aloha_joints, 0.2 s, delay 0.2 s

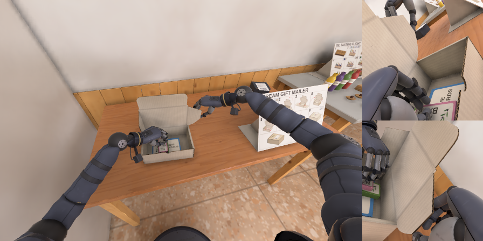R joints 62 50 -62 84 111 -49 -49, 610 -175 938, 16 31 -94, 40 85 35, 9, tips 15 36 123, 21 60 125, 4 61 125, -12 61 122, -27 63 109. L joints 25 25 -34 102 60 -52 -27, 533 25 844, 21 -34 -92, -46 79 -40, 5, tips 17 -41 121, 20 -61 126, 4 -61 126, -12 -61 122, -28 -63 109. Torso joints 664. Base. Head -8 44. Camera 128 -13 1380, 71 -10 -69, -14 -99 0
[0.443, 0.444, -0.589, 1.786, 1.049, -0.904, -0.463, 0.06, 0.017, -0.041, 0.121, 0.020, -0.061, 0.126, 0.004, -0.061, 0.126, -0.012, -0.061, 0.122, -0.028, -0.063, 0.109, 1.084, 0.869, -1.080, 1.472, 1.940, -0.860, -0.855, 0.10, 0.015, 0.036, 0.123, 0.021, 0.060, 0.125, 0.004, 0.061, 0.125, -0.012, 0.061, 0.122, -0.027, 0.063, 0.109, 0.664, 0.000, 0.000, 0.000, -0.138, 0.768]

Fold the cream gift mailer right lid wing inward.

[0.429, 0.442, -0.602, 1.752, 1.050, -0.896, -0.490, 0.50, 0.015, 0.002, 0.125, 0.021, -0.061, 0.126, 0.004, -0.061, 0.126, -0.012, -0.061, 0.122, -0.028, -0.063, 0.109, 0.918, 0.975, -1.044, 1.674, 2.004, -0.616, -0.883, 0.14, 0.015, 0.033, 0.124, 0.021, 0.061, 0.126, 0.004, 0.061, 0.125, -0.012, 0.061, 0.122, -0.027, 0.063, 0.109, 0.664, 0.000, 0.000, 0.000, -0.139, 0.768]
